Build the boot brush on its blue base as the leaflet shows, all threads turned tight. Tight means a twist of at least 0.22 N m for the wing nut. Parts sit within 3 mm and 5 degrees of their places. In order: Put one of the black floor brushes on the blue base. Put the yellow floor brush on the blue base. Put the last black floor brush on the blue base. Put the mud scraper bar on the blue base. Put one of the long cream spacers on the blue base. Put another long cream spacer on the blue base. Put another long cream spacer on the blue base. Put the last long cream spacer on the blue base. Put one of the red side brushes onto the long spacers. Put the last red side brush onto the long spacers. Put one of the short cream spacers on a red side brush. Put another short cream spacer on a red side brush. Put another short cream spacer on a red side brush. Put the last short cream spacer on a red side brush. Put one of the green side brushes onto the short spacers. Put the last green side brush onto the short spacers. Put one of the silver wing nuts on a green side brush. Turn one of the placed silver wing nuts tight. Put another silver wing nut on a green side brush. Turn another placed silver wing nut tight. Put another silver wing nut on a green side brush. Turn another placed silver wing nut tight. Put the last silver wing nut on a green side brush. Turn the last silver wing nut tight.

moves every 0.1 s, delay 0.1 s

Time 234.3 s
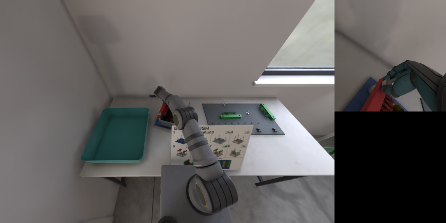C549 R496664418502600502534498594013t513527604i520551606m505553605e520595323 E500550

Rt500507498i499495498m500496499
hold
hold
hold
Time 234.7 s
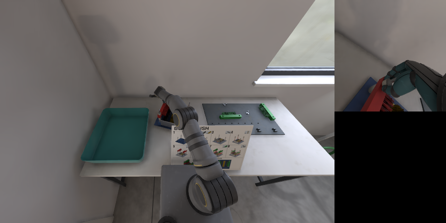C549 R496664418502600502534498594013t512527604i520551605m506553605e520595323 E500550

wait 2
Rt500503499i500497499m500498499
Rt501500500i500499500m500499500
Rt500499500i500501500m500501500
Rt500499500i500502500m500502500
Rt500498500i500502500m500503500
Rt500497500i500503500m500503500
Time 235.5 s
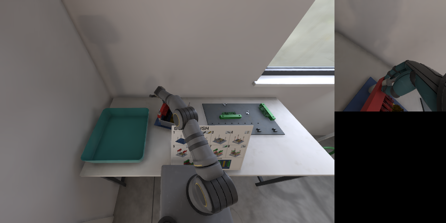C549 R496664418502600502534498594016t513525604i520553605m506555605e520595323 E500550

Rt500494500i500507500m500505500
hold
R501499500
Rt500498500
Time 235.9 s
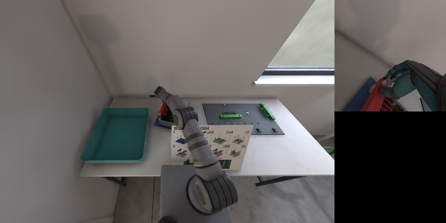C549 R496664418501600502534498594027t512520604i520559605m506560605e520594323 E500550

hold
hold
R504490499t500497500i500502500m500502500
R509481498t500492500i500508500m500508500
R521476495500498500500t500487500i500513500m500513500
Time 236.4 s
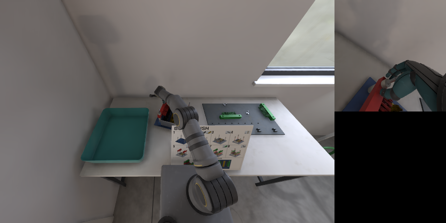C549 R497662418501600502534498594032t512517604i520561605m506562605e521594323 E500550

R535477492500496500500t500484500i500516500m500516500
R549480490500495500500t500486500i500513500m500513500
R558482488500494500500
R563484486499494500500
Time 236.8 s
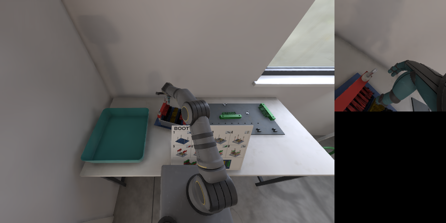C549 R510654415501600502529498596066t512500605i520579606m506579606e528581320 E500550

R564484486499494500500
R564484486499494500500
R563485487500494500500
R559486487500494500500
